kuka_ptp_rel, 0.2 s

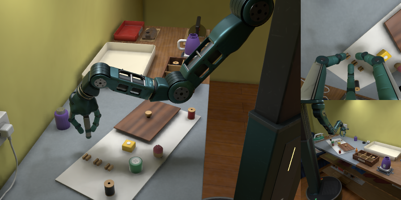R joints -67 35 79 -16 -77 -157, 316 489 902, 0 0 -100, -74 -68 0, 28, tips 0 -23 152, 19 11 153, -20 11 152. Torso joints 685. Base. Camera -584 822 1616, 70 -47 -53, -56 -83 -1

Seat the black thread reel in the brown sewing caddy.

PTP_REL {A1 -5.19, A2 -0.61, A3 1.14, A4 -0.79, A5 -0.68, A6 0.43}
GRIP(28.6)
